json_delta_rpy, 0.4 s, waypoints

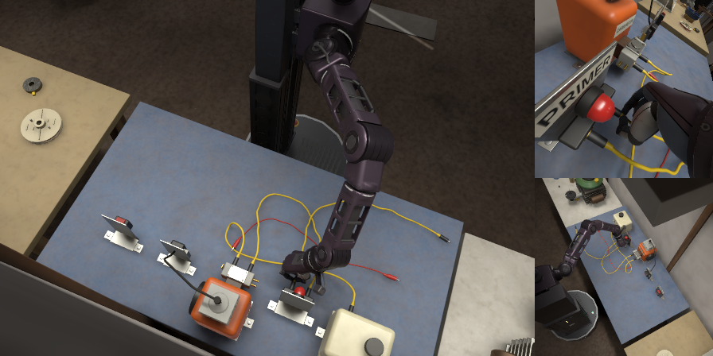R 206 -656 53, 21 -22 -95, -98 -2 -21, 0, tips 13 33 90, 15 47 93, 6 38 53, -8 36 47, -18 35 43. Base. Camera 204 -901 1197, -15 39 -91, 92 39 2

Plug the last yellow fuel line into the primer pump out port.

{"arm": {"position": {"x": 1.2, "y": 3.6, "z": -1.6}, "rotation": {"roll": -0.2, "pitch": 0.4, "yaw": 0.2}, "thumb": {"thumb_x": 4.0, "thumb_y": 13.6, "thumb_z": -7.8}, "index": {"index_x": 2.9, "index_y": -13.6, "index_z": -9.2}, "middle": {"middle_x": 0.0, "middle_y": 0.0, "middle_z": -0.1}, "ring": {"ring_x": -0.1, "ring_y": 0.1, "ring_z": 0.8}, "little": {"little_x": 0.4, "little_y": -0.9, "little_z": 1.3}}, "base": {"forward": 0.0, "left": -0.1, "turn_left": 0.0}}
